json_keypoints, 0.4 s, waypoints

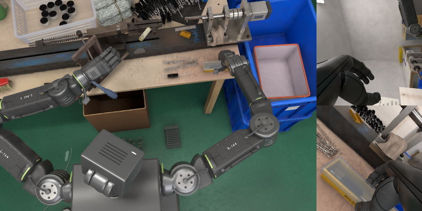R 602 -457 783, 3 1 -100, 100 6 3, 39, tips 14 12 105, 17 63 106, 3 63 104, -10 63 102, -23 58 92. L 484 -17 1126, 84 -38 -39, 13 84 -53, 26, tips 13 -20 104, 18 -58 105, 4 -59 105, -10 -59 102, -23 -61 92. Base. Camera -9 -175 1983, 34 2 -94, -6 -100 -4
{"right": {"points": [597.8, -457.8, 903.1, 572.5, -458.8, 782.2, 631.1, -455.5, 784.1], "thumb": [13.8, 11.7, 104.6], "index": [16.7, 63.1, 105.5], "middle": [3.1, 63.0, 104.5], "ring": [-10.0, 62.7, 102.0], "little": [-23.3, 57.8, 92.0]}, "left": {"points": [383.2, 28.1, 1172.8, 487.1, 1.7, 1114.2, 480.9, -36.5, 1138.4], "thumb": [12.6, -20.2, 104.4], "index": [18.1, -58.3, 105.1], "middle": [3.5, -58.7, 105.0], "ring": [-10.5, -59.2, 102.3], "little": [-23.2, -61.0, 92.0]}, "base": [0.0, 0.0, 0.000]}

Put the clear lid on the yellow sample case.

{"right": {"points": [598.5, -459.1, 904.4, 579.8, -459.7, 783.8, 623.7, -457.3, 785.0], "thumb": [15.6, 47.6, 93.1], "index": [16.7, 41.4, 99.7], "middle": [3.6, 52.5, 101.7], "ring": [-9.6, 59.0, 101.7], "little": [-23.3, 57.6, 91.9]}, "left": {"points": [385.4, 26.8, 1172.2, 489.1, 0.3, 1113.4, 483.1, -37.6, 1137.3], "thumb": [12.1, -19.6, 104.5], "middle": [3.6, -58.2, 104.9]}}
